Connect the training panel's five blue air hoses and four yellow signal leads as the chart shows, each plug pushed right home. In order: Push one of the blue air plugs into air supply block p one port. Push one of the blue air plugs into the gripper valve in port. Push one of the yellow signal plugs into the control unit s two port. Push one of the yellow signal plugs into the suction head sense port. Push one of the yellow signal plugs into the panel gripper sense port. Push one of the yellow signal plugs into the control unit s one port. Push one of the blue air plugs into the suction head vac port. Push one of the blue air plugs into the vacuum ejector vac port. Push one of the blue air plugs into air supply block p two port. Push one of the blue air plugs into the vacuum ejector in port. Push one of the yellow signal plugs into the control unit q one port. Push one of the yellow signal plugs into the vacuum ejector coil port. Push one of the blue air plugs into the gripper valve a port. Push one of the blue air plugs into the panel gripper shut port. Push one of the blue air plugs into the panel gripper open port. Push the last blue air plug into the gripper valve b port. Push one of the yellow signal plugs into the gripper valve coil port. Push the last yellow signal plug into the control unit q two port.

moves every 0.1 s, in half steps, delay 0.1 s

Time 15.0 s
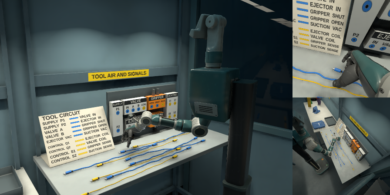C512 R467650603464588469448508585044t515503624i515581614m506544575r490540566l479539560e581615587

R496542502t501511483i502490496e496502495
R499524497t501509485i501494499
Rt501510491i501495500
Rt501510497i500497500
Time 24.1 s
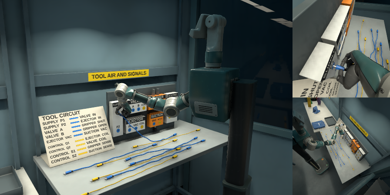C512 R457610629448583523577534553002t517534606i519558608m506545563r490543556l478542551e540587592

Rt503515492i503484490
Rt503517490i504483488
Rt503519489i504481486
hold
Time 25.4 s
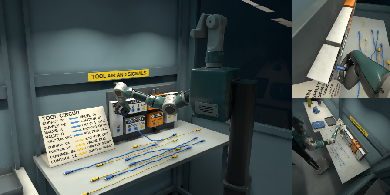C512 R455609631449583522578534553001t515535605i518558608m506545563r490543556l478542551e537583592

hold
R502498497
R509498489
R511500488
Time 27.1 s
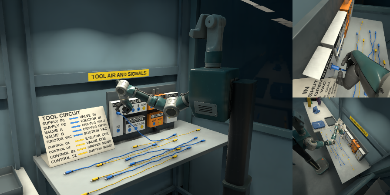C512 R459604627448582523577533555012t517527607i517565608m506544565r490542557l478541552e540587593

R528492480502494494500t500500499m500500506r501497504l501498505e484546398
R537500481501496491500r501498504e497532436
R531494482502494494500e506522466
R531492482503492495500m500500501r500500502l500500501e506522458
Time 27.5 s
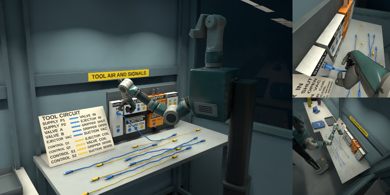C512 R465602622449584520574531559014t517526606i517568608m506544573r490539563l479539558e540595578

R560492470503480492500r500500502l500500501e520542429
R600492461506464487500e544562419
R624506484505452484500r500501501e578570463
R625522521507446483500e604564528
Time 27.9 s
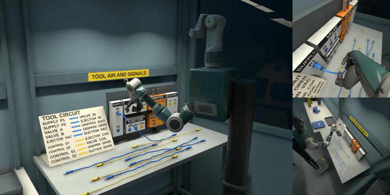C512 R478601617452586514565525571014t517526606i517568608m506544574r491539565l478539559e545604565

R617536551505442482500e622552576
R609542563502442479500e626538581
R602540563501442477500e619522570
R597536557504442476500e622510566
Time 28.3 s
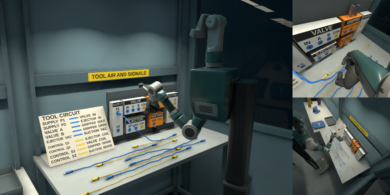C512 R504608625461592498533516593014t517526606i517568608m506544574r491540566l478539559e570616576

R593536552506444473500e619498562
R593536552508446469500e613490553
R590534552509448468500e609482546
R586534552512450467500e608476540
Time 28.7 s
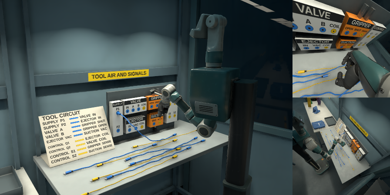C512 R525616637483598490495509599014t517526606i517568608m506544574r491540566l478539559e595616589

R581538556517452468500
R576544562519452467500
R567552573519452467500
R556560585521454468500
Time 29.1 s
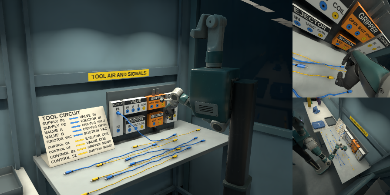C512 R543625651510599500460504592014t517526606i517568608m506544574r491540566l478539559e617610597

R545568595520456473500
R534572597518460476500
R526578584515468481500
R519584565509476487500
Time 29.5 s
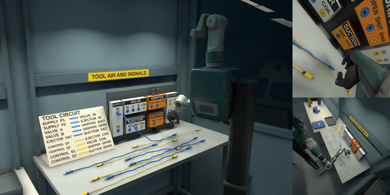C512 R554639672528594520434504575014t517526606i517568608m506544574r491540566l478539559e628602603

R510578535506484492500
R503564514
R498536499
R498512496
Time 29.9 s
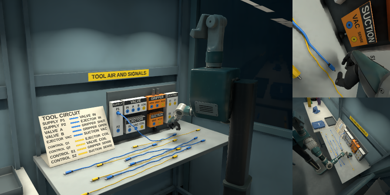C512 R557655682532590528425507566014t517526606i517568608m506544574r491540566l478539559e626602604

hold
hold
hold
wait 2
R499500494505500496500t500501500
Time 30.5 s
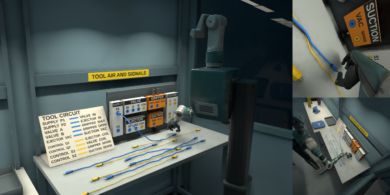C512 R557657682532591528425506566014t517526606i517568608m506544574r491540566l478539559e626602604

R497504491510498492500t500504499i500496499m500500499r499500499l500500499
R494506487514498490500t500502500i500498500m500500501r499500500l501500500
R494506487515500488500t500503499i500497499m500500499
R494506487513500487500t501508498i501493497m500500497r500500498l500500498
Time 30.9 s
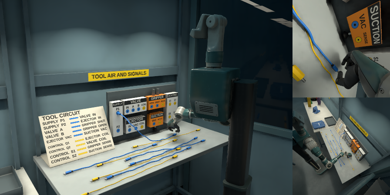C512 R556657681536587534425505566011t517529606i517565607m506544574r490540565l479539559e625604602

R493506488513500487500t500499500i500499500m500500501r500500501l500499500
R495510489514500490500t500502500i500497500m499500500r500500499l500500499
R497514491513500492500t500497502i499503502m500500502r500500501l500500501
R498520492r500500501
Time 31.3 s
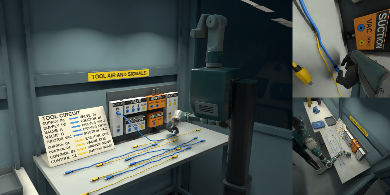C512 R555659680543580542426505567007t517531605i518562607m506543573r490540565l479539559e622607599

R501520496
R501518498
R499514497
R499506497
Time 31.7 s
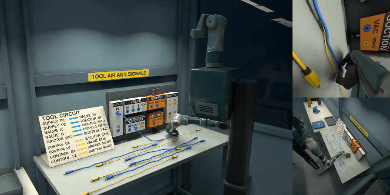C512 R555663679545578544426505567009t517530607i518564608m506543574r490540566l478539559e621608598

R501502496
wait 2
Rt500505500i500495501
R501500496
Ri501495500
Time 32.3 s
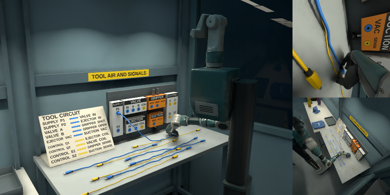C512 R555664679544578544426504567007t517531607i518564608m506543574r490540566l478539559e620609598

R502500497i501494500
Rt501500498i501495497
Rt501509494i502489493m500500497r500500497l501500498
Rt502517490i503484489
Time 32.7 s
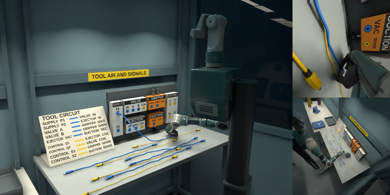C512 R555664679544578544426504567003t518533607i518559608m506543574r490540566l478539559e620609598

R502498497t501514493i502487493m500500497r500500497l501501497
R502494497t501509495i502491495m500500497r500500497
R500480493m500500497r500500497l501501498
R499460490499496497500t502510495i495491494m500500497r500500497l500500498
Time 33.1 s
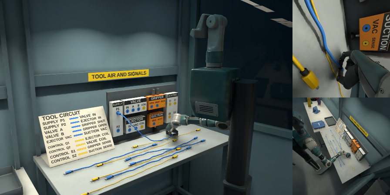C512 R555662679544578545426504567001t517535605i525557607m506543570r490540562l479540556e621608598

R488424482501488496500t502512494i499487492m500500497r500500497l500500498
R477406466499478494500t502508495i501491494m500500497l500500498
R462400446496466492500t502507496i499492495m500500497r500501497l500501498
R452400432495456489500t502509495i496490493m500500497l500501498e527456539
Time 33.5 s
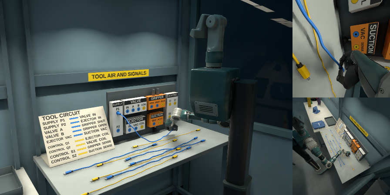C512 R553649676542577548420506560001t518535605i524558608m506544566r490540559l479540553e625605601

R446402426496452488500t502511494i500488492m500501498l500501498e517454543
R444404422496452488500t502514492i503486491r500501499
R438408423495450489500t501516491i503484490m500501499
R431416423495448489500t502517490i504483489r500502499
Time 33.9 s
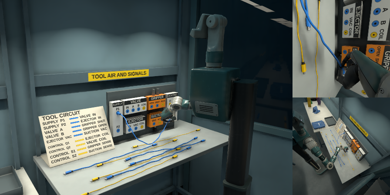C512 R541629661531575558406515530002t519534606i518559607m506544563r490541557l478541551e629596609

R419428423494446487500
R408442425494446487500t502520489i504480488
R396458429495448489500
R389474432495450489500
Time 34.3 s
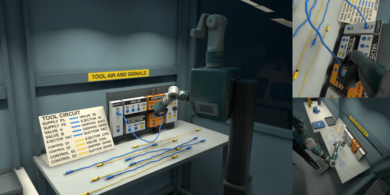C512 R524614645513575565403525492002t519534606i518559608m506545562r490543556l478542551e618592617

R387486435495450489500
R387494442495452489500
R391500461497458491500
R397502482497466493500
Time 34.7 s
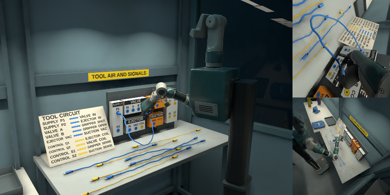C512 R500611632496577564415532457002t519534607i518558609m506545562r490543556l478542551e595593619

R414506510498476496500
R435506529498486499500
R460506531
R478502522
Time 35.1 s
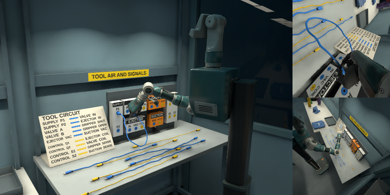C512 R480612633488578561426535442002t519534607i518558609m506545562r490543556l478542551e578590618

R491500511
R495498504t501517490i504484489
R497500501t500512493i503488492m500501499r499501499l500501499
Rt500509495i502490494
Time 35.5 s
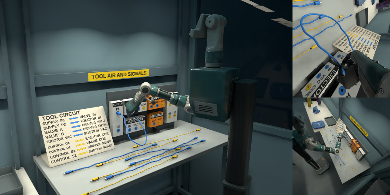C512 R477613637487578561426534441002t519534607i518558609m506545562r490543556l478542551e576589618

hold
Rm500500501l501500501
hold
hold
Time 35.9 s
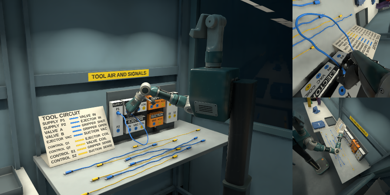C512 R477613637487578561426534442003t518534606i518558608m506546562r490544555l478543550e576589618

hold
hold
hold
hold
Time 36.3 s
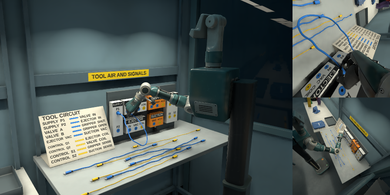C512 R477613637487578561426534442003t518534606i518558608m506546563r489544555l478542551e576589618

hold
hold
hold
R497492501497498498500
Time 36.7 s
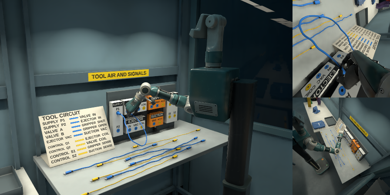C512 R477613637487578561426534442003t518534606i518558608m506546563r489544555l478542551e576589618

R492484504495498497500
R488480507493500496500
R487484506494500494500
R489490505
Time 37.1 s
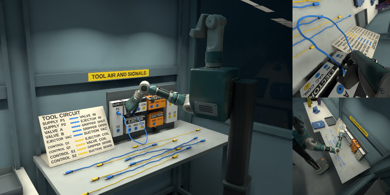C512 R475611639489580558427533440003t518534606i518558608m506546563r489544555l478542551e573587619

R494494506
R497498505
R495498504
R494496501506496506500
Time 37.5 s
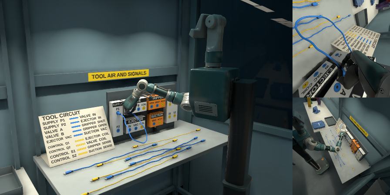C512 R474609640490581557428534439003t518534606i518558608m506546563r489544555l478542551e570585619

R496494499512494511500
R500496500511496509500t500512494i502489493
R500498500t500514493i503487492
Rt501516492i504485490
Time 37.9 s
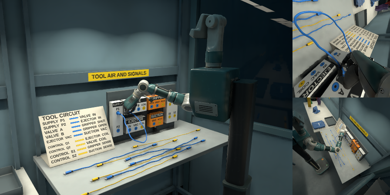C512 R473609641484577561428534439003t519534606i518558608m506546563r489544555l478542551e572586619

Rt501518490i504483488
Rt501520489i504482487
R500496500505498503500t501521488i504481486
R499496502517492514500
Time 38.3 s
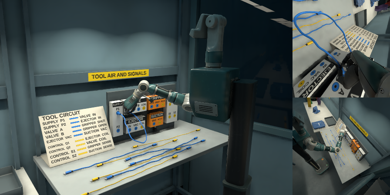C512 R473609641484577561428533439003t519534606i518558608m506546563r489544555l478542551e572586619

R496496502523490520500
R494496506519492515500
R491494511511496509500
R487494516
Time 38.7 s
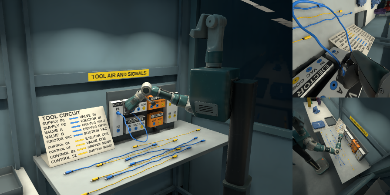C512 R472608642473567569428534439003t519534607i519558608m506546563r489544555l478542551e577588619

R489496517
R491498513
R493496510502500501500
hold
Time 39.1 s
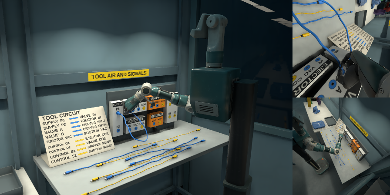C512 R471608643471566570428533439003t520534606i519558608m506546563r489544555l478542551e577588619

hold
hold
R501498498e502506497
R508498488
R509498487
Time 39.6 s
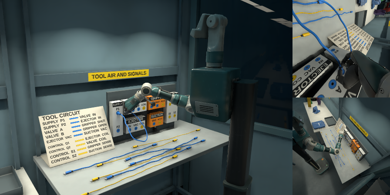C512 R471608643471565570428533439003t519534607i519558608m506546563r489544555l478542551e577589619

Rt500517490i503484489
hold
Rt502518488i504482487
Rt502520487i504480485
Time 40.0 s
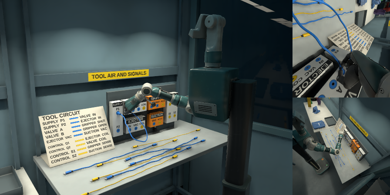C512 R472608643471565570428533440003t517534607i518558609m506546563r489544555l478542551e578589619

Ri505480485
hold
hold
hold
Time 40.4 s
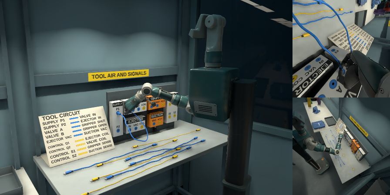C512 R472608643471565570428533440002t517534607i518558609m506546563r489544555l478542551e579589619

Rt503518489i504482487
R501498491t501509496i502491495
R500498493t500499500i500499500
R501496491i500501500
R509480482t500498500i499502500
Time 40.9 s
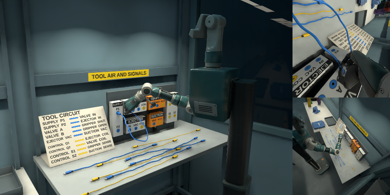C512 R472608643471565570428533440003t517534607i518558609m506546563r489544555l478542551e578589619

R524466475t500498499i500503499
R555464482498508503500t500495500i499506499m500499503r500499502l500499501
R586474497493518507500t500494500i499508499m500498507r501497504l501498505
R605500522486530517500m500498507r500499504l500499503
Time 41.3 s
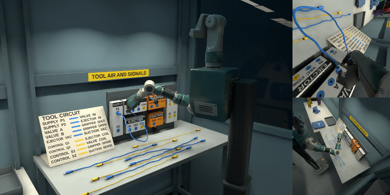C512 R477603639472565570426532441008t517530607i518562608m506545563r490543556l478542551e583589620

R611528542480540527500i500503500m500499507r500499507l501498505
R610542551477544535500r500499505l500500503e636530468
R608542550479544539500m500500503r500499504e635528452
R607542549482544541500r500500502l500500502e629524439
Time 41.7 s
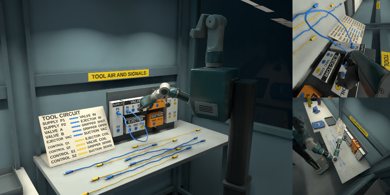C512 R501606647477570567409510460014t517526607i517568608m506543572r490541563l478540557e609594618

R608540550484542542500r500500502e616524423
R610542551487542542500
R613544553490544537500
R615546555492544526500m500500501l501499501
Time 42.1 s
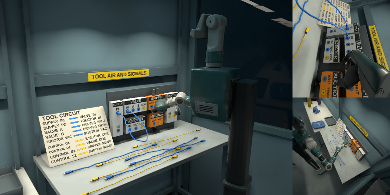C512 R523615658475572565403476490015t517526607i517568608m506543574r490540566l478540559e634599602

R616548557492544516500
R610550558491544506500
R606552561488544497500
R603552561483544489500e476528475
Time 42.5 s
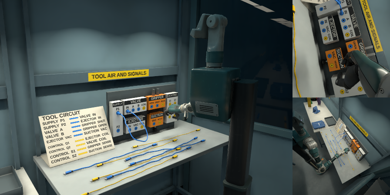C512 R548625671486574566410463522015t517526607i517568608m506543574r490540566l479539560e642605584

R602554563478546483500e467522495
R598554565473546480500
R596554566468546479500
R596554566466546482500
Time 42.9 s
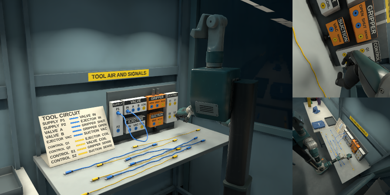C512 R571636684514583554419478555015t517526607i517568608m506543575r490540566l479539560e637609583

R592554564468544486500
R585548556475534491500
R579544547481524492500
R572538540489516495500
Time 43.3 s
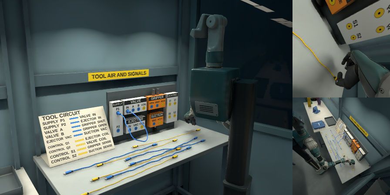C512 R592648698535590527439500579015t517526607i517568608m506543575r490540566l479539560e631607594

R563534535494510498500
R552528527
R540520519
R522510507
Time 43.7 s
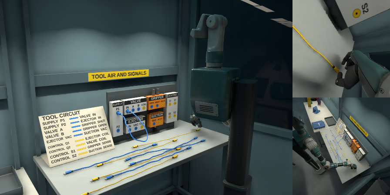C512 R606655706538591518446506584015t517526607i517568608m506543575r490540566l479539560e630603600

hold
hold
hold
hold
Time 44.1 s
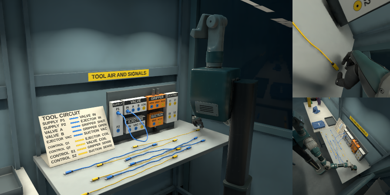C512 R609657707538590519446506584015t517526607i517568608m506543575r490540566l479539560e630602601

hold
hold
R495504497506500494500
R490508493511500488500
R488512492511500483500
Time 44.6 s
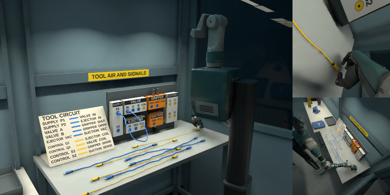C512 R609658707541589521446505584015t517526607i517568608m506543575r490540566l479539560e630603600

R488514492511500483500
R492520494509500489500
R496524495
R502524497501500498500
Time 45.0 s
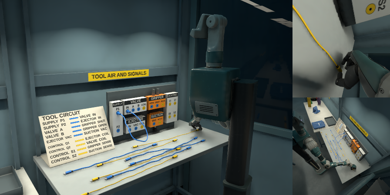C512 R607662707549583527446504584015t517526607i517568608m506543575r490540566l479539560e626606598

R501518498
R499510497
Ri500500501
Ri500501501
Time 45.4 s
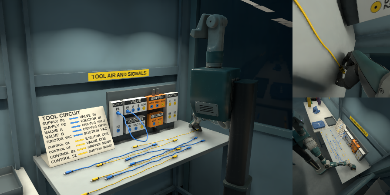C512 R607664707549583527446504584014t517526607i517567607m506543575r490540566l479539560e625607598

hold
Rt501503499i500499501
R500504493t501505499i500496501
R502502494t501505500
R502502494i500496501
R502500494t500502500i500496500
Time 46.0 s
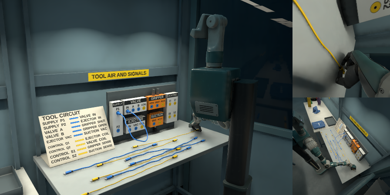C512 R607664707549583527446504584009t518530606i518565607m506543575r490540566l479539560e625607598

Ri501496501
Rt500502500i501495500
Rt500503500i501496500
Rt500503500i500495500
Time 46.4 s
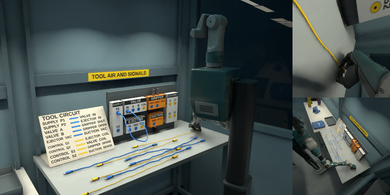C512 R607664707549583527446504584004t518533606i518561608m506543575r490540566l479539560e625607598

Rt500503498i500496498m500500499
Rt501510494i502490494m500500497r500500497l500500498
R503496495t503517489i504484489
R502474494t503518489i504483489m500500497r500500497l501500497
